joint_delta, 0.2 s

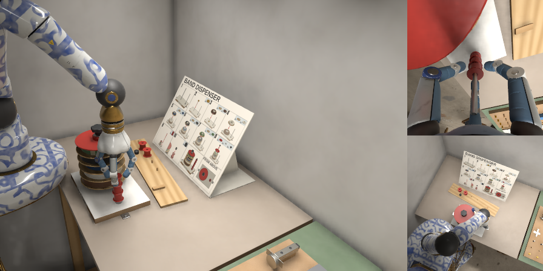R joints 85 22 51 128 -28 42 40, 314 -227 111, -3 -1 -100, 58 -82 -1, 41, tips 0 -29 146, 25 14 146, -24 14 147. Torso joints 583. Base. Camera 64 -1043 676, 49 74 -46, 84 -54 4

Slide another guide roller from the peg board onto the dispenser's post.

R511496513498504507496503t500499500i502501500m498501500
